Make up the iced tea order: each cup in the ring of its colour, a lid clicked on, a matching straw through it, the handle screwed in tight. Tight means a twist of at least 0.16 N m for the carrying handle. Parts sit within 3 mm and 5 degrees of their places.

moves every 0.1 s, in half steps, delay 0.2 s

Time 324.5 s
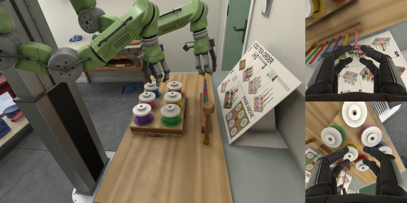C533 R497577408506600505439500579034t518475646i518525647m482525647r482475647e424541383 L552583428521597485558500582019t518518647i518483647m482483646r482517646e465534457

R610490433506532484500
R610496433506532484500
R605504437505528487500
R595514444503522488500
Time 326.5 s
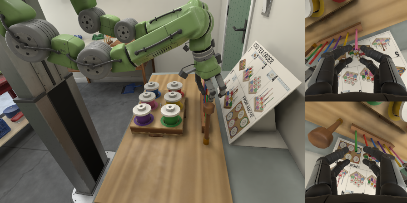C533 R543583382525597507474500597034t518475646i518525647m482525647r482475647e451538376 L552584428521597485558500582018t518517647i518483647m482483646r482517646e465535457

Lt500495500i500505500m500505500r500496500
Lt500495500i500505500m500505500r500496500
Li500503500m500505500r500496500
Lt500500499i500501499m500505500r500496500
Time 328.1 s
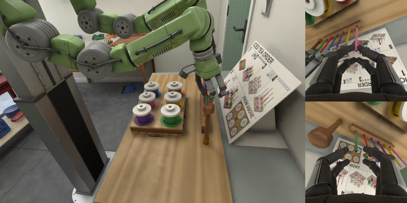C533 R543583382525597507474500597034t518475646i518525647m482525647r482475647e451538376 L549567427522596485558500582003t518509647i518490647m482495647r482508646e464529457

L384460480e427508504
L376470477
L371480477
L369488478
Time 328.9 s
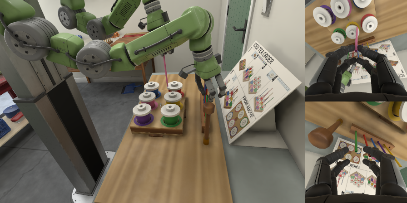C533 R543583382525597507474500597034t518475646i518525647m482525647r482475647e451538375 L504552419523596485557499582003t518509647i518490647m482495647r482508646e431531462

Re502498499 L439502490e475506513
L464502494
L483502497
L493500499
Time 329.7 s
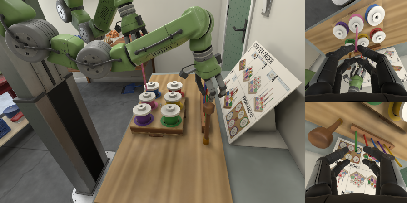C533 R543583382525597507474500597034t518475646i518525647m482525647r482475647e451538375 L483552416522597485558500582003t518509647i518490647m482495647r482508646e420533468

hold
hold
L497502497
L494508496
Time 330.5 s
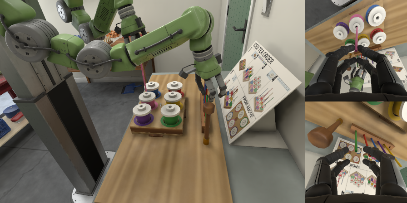C533 R543583382525597507474500597034t518475646i518525647m482525647r482475647e451538375 L483554416521597485558500582003t518509647i518490647m482495647r482508646e420534468

L498524501
L498530501e491508509
Re502494499 L499544503e489516509
L499556503
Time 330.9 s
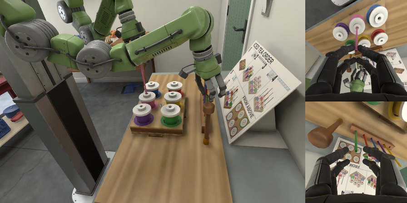C533 R543583382525597507474500597034t518475646i518525647m482525647r482475647e451538376 L482558415521597485558500582003t518509647i518490647m482495647r482508646e419537468

L499562503
L500560504
L500554504
L499544503
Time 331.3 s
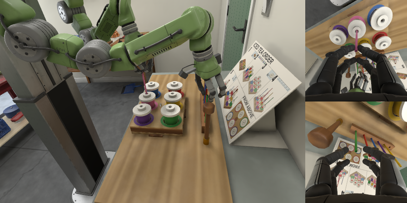C533 R543583382525597507474500597034t518475646i518525647m482525647r482475647e451537376 L483569416521597485558500582003t518509647i518490647m482495647r482508646e417542471

L498532501
L498520501
L497510499
hold
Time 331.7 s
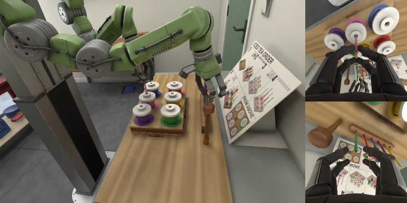C533 R543583382525597507474500597034t518475646i518525647m482525647r482475647e451537375 L483579416521597485558500582003t518509647i518490647m482495647r482508646e415546472

hold
L498500501
hold
hold
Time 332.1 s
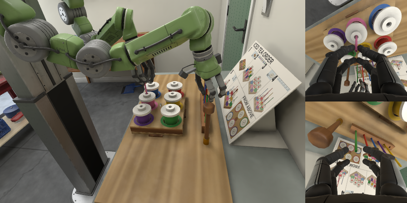C533 R543583382525597507474500597034t518475646i518525647m482525647r482475647e451537375 L483580416521597485558500582003t518509647i518490647m482495647r482508646e414546472

R498502501t500502500i500497500m500497500r500503500 L498498501500502500500t500497499i500504498m500503499r500498499
R498504501t500504500i500495500m500495500r500505500 Lt500499500i500501500m500501500r500499500
R496504502i500495500m500495500r500505500 Lt500501500i500499500m500499500r500501500
R496504500t500504500i500495500m500495500r500505500 Lt500501500i500499500m500499500r500501500
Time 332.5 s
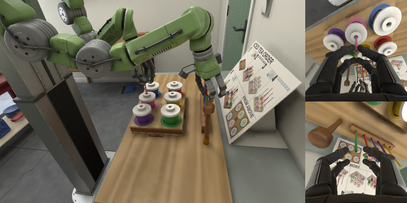C533 R543584382525597507474500597033t518475646i518524647m482524647r482475647e451537376 L483580416521597485558500581003t518509647i518490647m482495647r482508646e414546472

Rt500504500i500495500m500495500r500505500 Lt500502500i500498500m500498500r500502500
Rt500504500i500495500m500495500r500505500 Lt500503500i500497500m500497500r500503500
R498498501t500504500i500495500m500495500r500505500 Lt500505500i500495500m500492500r500506500
Rt500504500i500495500m500495500r500505500 Lt500506499i500494499m500490500r500507500
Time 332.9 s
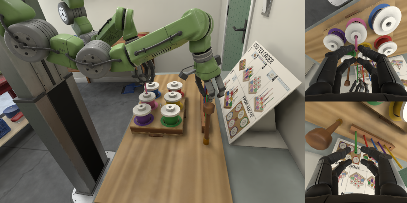C533 R543585382525597507474500597022t518481646i518518647m482518647r482482647e451538376 L483580416521597485558500581006t518511647i518488648m482493647r482509646e414546472

Rt500504501i500495500m500495500r500505500 L497496499i500496499
Rt500504501i500495500m500495500r500505500 L497490499
Rt500505500i500495500m500495500r500505500 L498478501
Rt500506500i500495500m500494500r500505500 L502464504r500501500
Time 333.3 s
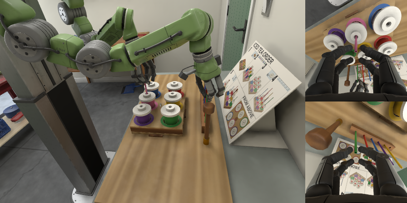C533 R543585382525597507474500597011t518486646i518512647m482513647r482487647e451538376 L483580416521597485558500581018t518517647i518483647m482484647r482516646e415546472

Rt500504500i500497500m500494500r500506500 L522458510
Rt500503498i500495497m500496498r500504498 L549458522
Ri500494497 L576464538
L595474554
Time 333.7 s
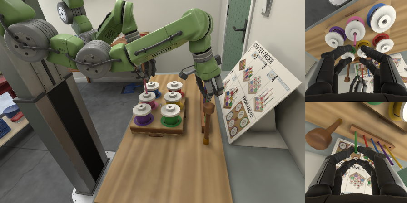C533 R543585382525597507474500597004t518490648i518510648m482507647r482493647e451538376 L485574417521597485558500581019t518518646i518482647m482482647r482517647e416544471

Ri500496498 L600482567500502500500
R498496501 L594486576
R498482501 L585490587501502497500
R496462502 L576492595501502497500
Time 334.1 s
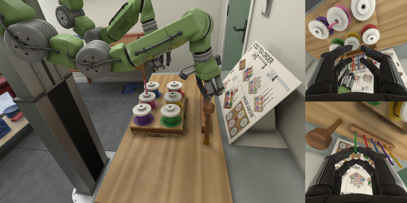C533 R543585382525597507474500597003t518489646i518509646m482507646r482493646e451538376 L504568427520597484559501581019t518518646i518482647m482482647r482517647e427541466

R496432500 L565494605501504497500e549498515
R494410501 L554496610e547502521
R479400503 L543500614
R461404507 L532500615502502499500
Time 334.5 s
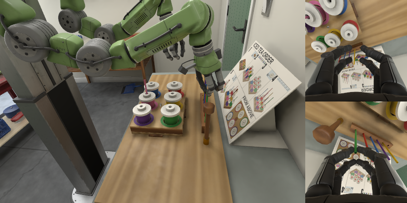C533 R542577382525597507475500597003t518489646i518509646m482507646r482493646e451536376 L520567447520597483561501579019t518518646i518482647m482482647r482517647e439539467

R438420513 L519498601
R420438517 L510498581
R401460518 L502498552
R395474519 L498498529
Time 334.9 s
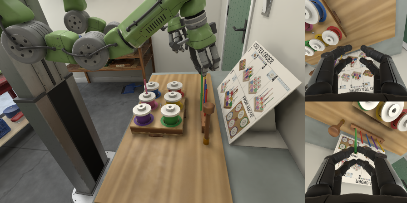C533 R535558384526596507475500597003t518489646i518509646m482507646r482493646e449531376 L528567470519597483562501578019t518518646i518482647m482482647r482517647e446538474

R404488517e427498502 L499498512e503502503
R425496514e461494502 Le504504500
R451500509
R471504504
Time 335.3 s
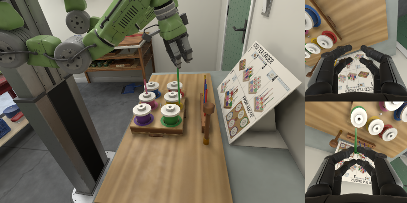C533 R515552388527596507475500597003t518489646i518509646m482507646r482493646e434533377 L529567478520597483562501578019t518518646i518482647m482482647r482517647e447538476

hold
hold
L496498500
R496498500
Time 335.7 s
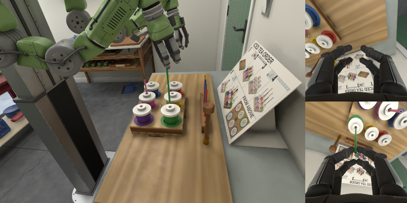C533 R509552389526596507475500597003t518489646i518509646m482507646r482493646e429534377 L529567478520597484562500578019t518518646i518482647m482482647r482517647e447538476

hold
hold
hold
R497504499
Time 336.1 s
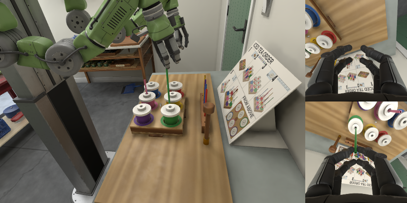C533 R508552389525597507475500597003t518489646i518509646m482507646r482493646e429534377 L529567478520597484562500578019t518518646i518482647m482482647r482517647e447538476

R497508497
R497510497
R497514499
R497516499
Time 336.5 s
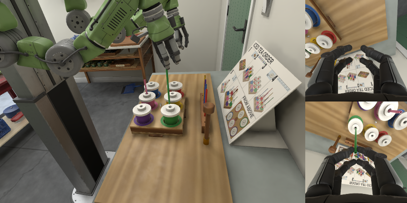C533 R508553389525597507474500597003t518489646i518509646m482507646r482493646e428535377 L529567478520597484562500578019t518518646i518482647m482482647r482517647e447538476

R497520499
R497524499
R496530500
R496542500
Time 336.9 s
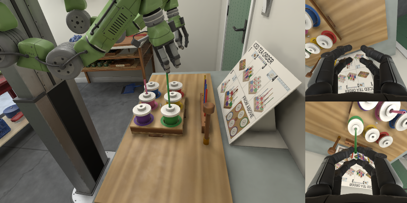C533 R508557389525597507474500597003t518489646i518509646m482507646r482493646e428537377 L529567478520597484562500578019t518518646i518482647m482482647r482517647e447538476

R496556500
R497562499
R497562499
R496554500
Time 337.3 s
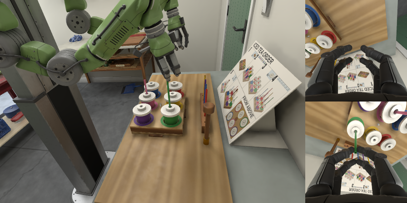C533 R508566389525597507474500597003t518489646i518509646m482507646r482493646e425543377 L529567478520597484562500578019t518518646i518482647m482482647r482517647e447538476

R496544500
R497532499
R497520499
R497508499
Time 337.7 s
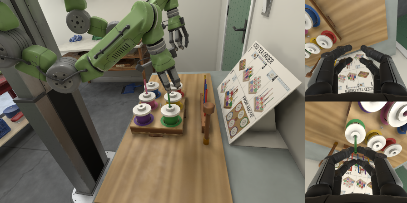C533 R508577389525597507474500597003t518489646i518509646m482507646r482493646e422548377 L529567478520597484562500578019t518518646i518482647m482482647r482517647e447538476

R497504499
hold
hold
R497498499
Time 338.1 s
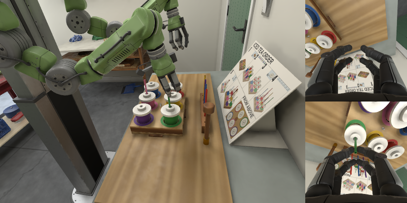C533 R508580389525597507474500597003t518489646i518509646m482507646r482493646e421550377 L529567478520597484562500578019t518518646i518482647m482482647r482517647e447538476

hold
Ri500497499m500498499r500502499
Rt500501500i500499500m500499500r500501500
R497498499500502500500t500499500i500501500m500501500r500499500
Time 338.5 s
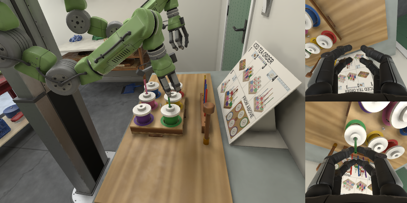C533 R508581389525597507475500597003t518489646i518509646m482507646r482493646e421550377 L529567478520597484562500578019t518518646i518482647m482482647r482517647e447538476

Rt500498500i500501500
Rt500498500i500502500m500502500r500498500
Rt500497500i500503500m500503500r500497500
Rt500495500i500506500m500508500r500492500
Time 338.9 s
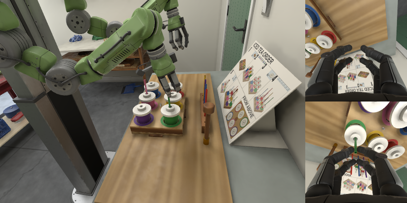C533 R508580389525597506475500597006t518488647i518510647m482508646r482492646e421550377 L529567478520597484562500578019t518518646i518482647m482482647r482517647e447538476

Ri500506500m500508500r500492500
Rm500507500
R497496499
R497490499
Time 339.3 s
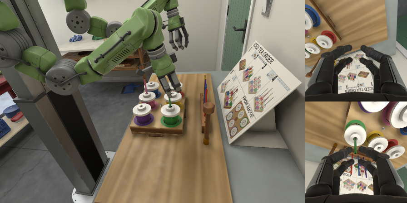C533 R508580389525597506475500597016t518483647i518515647m482514646r482486646e421550377 L529567478520597484562500578019t518518646i518482647m482482647r482517647e447538476

R497476499
R504462500500498500500
R531458501
R563464504
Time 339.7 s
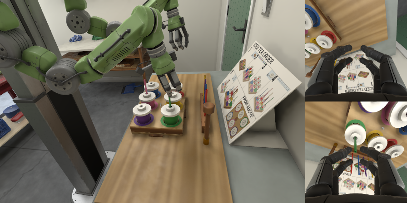C533 R508578389525597506475500597019t518483647i518517647m482517646r482483646e422549377 L529567478520597484562500578019t518518646i518482647m482482647r482517647e447538476

R597480507
R620494507
R624508508
R613522508
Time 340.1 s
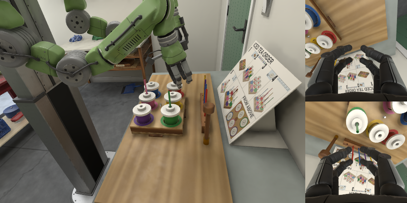C533 R520571390525597506474500597019t518483647i518517647m482517646r482483646e435543378 L529567478520597484562500578019t518518646i518482647m482482647r482517647e447538476

R575538506
R534548502
R506544499
R497530499
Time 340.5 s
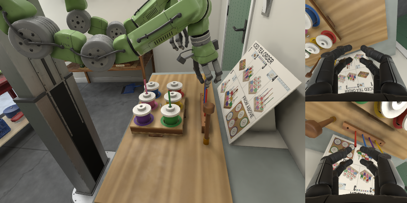C533 R543576392523597506474500597019t518483647i518517647m482517646r482483646e454534380 L529567478520597484562500578019t518518646i518482647m482482647r482517647e447538476

R497514499
hold
hold
hold
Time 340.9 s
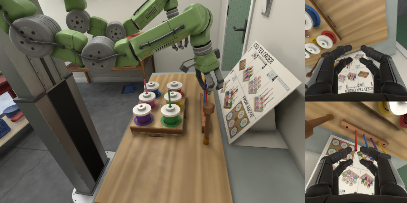C533 R545583392525597506474500597019t518483647i518517647m482517646r482483646e453536380 L529567478520597484562500578019t518518646i518482647m482482647r482517647e447538476

hold
hold
hold
hold
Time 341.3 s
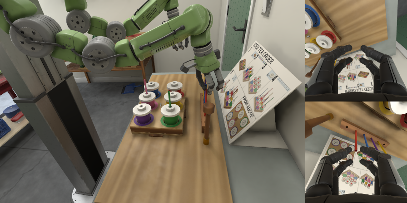C533 R545583392525597506474500597019t518483647i518517647m482517646r482483646e453536380 L529567478520597484562500578019t518518646i518482647m482482647r482517647e447538476

R497502499t500503500i500497500m500498500r500502500
R497506499t500505500i500495500m500496500r500504500
R496506500t500505500i500495500
Rt500505500i500495500m500496500r500504500
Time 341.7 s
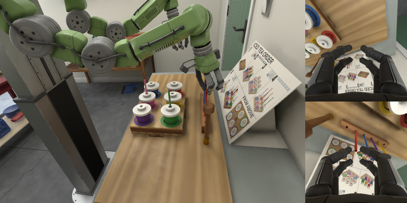C533 R545583392525597506474500597018t518483647i518517647m482517646r482483646e453536380 L529567478520597484562500578019t518518646i518482647m482482647r482517647e447538476

R497500499t500505500i500495500m500496500r500504500
Rt500505500i500495500m500496500r500504500
Rt500501500i500499500m500496501r500504501
Rm500496500r500504500
